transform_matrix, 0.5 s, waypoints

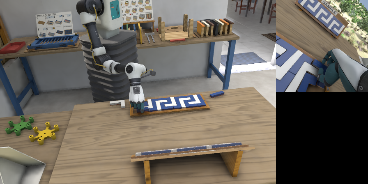R 493 -362 846, 1 3 -100, 64 -77 -2, 8, tips 18 30 107, 18 62 108, 7 45 63, -10 43 56, -22 41 51. Base. Camera 1066 -1111 1536, -53 67 -52, 81 58 -8
matrix: 0.767 0.642 0.012 0.493 0.641 -0.767 0.032 -0.362 0.030 -0.017 -0.999 0.846; gripper: 0.008; thumb: 0.018 0.030 0.107; index: 0.018 0.062 0.108; middle: 0.007 0.045 0.063; ring: -0.010 0.043 0.056; little: -0.022 0.041 0.051
base: 0.000 0.000 0.000

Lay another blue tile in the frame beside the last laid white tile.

matrix: 0.766 0.642 0.011 0.493 0.642 -0.766 0.033 -0.359 0.030 -0.018 -0.999 0.840; gripper: 0.000; thumb: 0.017 0.042 0.100; index: 0.020 0.050 0.101; ring: -0.010 0.044 0.055; little: -0.021 0.041 0.051
